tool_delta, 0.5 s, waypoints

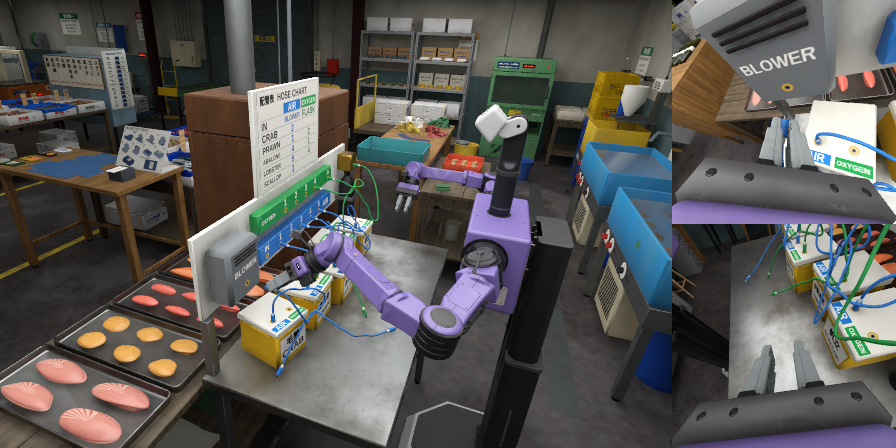R 306 701 1645, -35 64 -68, -89 -1 45, 28. L -153 635 938, -82 58 -1, 34 49 80, 12. Base. Camera 929, 1 43 90, 100 -3 0

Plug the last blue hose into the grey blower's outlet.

R500499500500500500500 L501500505502502499488 B500500500
